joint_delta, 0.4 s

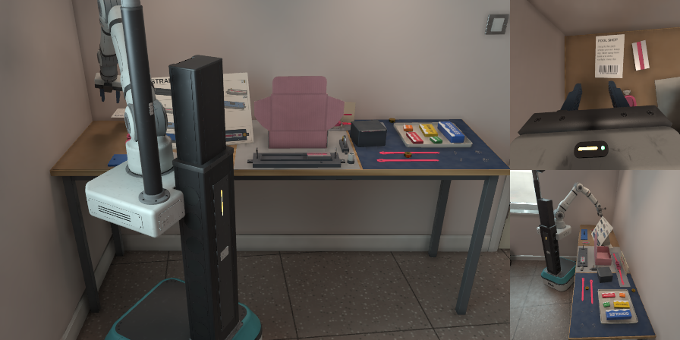R joints 35 36 97 0 21 23, 599 -375 168, 35 -25 -90, -81 -56 -17, 50. Torso joints 490. Base. Camera -932 1062 839, 44 -77 -45, -87 -49 -1

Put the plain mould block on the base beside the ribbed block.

R554557415501602413500 B500500500
